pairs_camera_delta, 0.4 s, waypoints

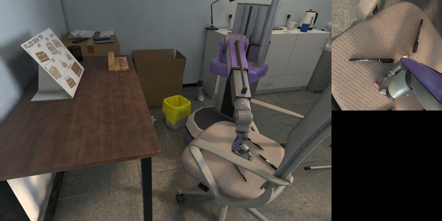R 415 244 1007, 63 77 11, -65 44 62, 1, tips 21 34 123, 21 63 123, 6 36 87, -9 31 78, -19 33 70. Base. Camera 1229, 3 -85 -52

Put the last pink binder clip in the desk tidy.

position x=+9 y=+11 z=+1 rotation rx=-0.1 ry=+0.1 rz=+0.0 grip=-1 thumb thumb_x=+1 thumb_y=+0 thumb_z=+0 index index_x=+0 index_y=+1 index_z=+0 middle middle_x=-1 middle_y=+0 middle_z=+0 ring ring_x=+0 ring_y=+0 ring_z=+0 little little_x=+1 little_y=-1 little_z=+0 | base forward=+0 left=+0 turn_left=+0.0
